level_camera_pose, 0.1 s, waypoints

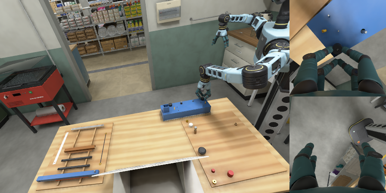R 635 531 1389, 0 100 0, 58 0 -81, 112, tips 19 -66 131, 19 66 131, -19 66 131, -19 -66 131. L 327 692 847, 0 100 0, -88 0 48, 16, tips 19 15 130, 19 -17 130, -19 -4 130, -19 5 130. Base. Camera 770, -9 60 80, 99 14 0
R659633597500600500558500419112t500500500i500500500m500500500r500500500 L582673462500600500412500548016t500500500i500500500m500500500r500500500 B500500500

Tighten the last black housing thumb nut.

R659633597500600500558500418112 L583672461500600500432500573002t500473485i500539474m500536469r500464470
